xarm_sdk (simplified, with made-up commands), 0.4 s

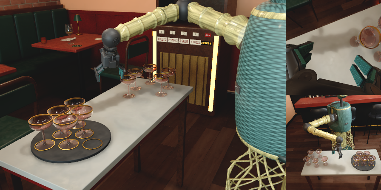R 727 -418 165, 14 -30 -94, -91 -41 0, 112. Base. Camera 464 916 621, 7 -92 -38, -100 -6 -2
arm.set_servo_cartesian([727.0, -417.7, 165.4, -179.9, -19.5, -65.9])
arm.set_gripper_position(850)
base.move(0.0, 0.0, 0.0)

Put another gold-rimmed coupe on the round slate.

arm.set_servo_cartesian([680.7, -503.3, 157.4, -179.8, -19.8, -58.5])
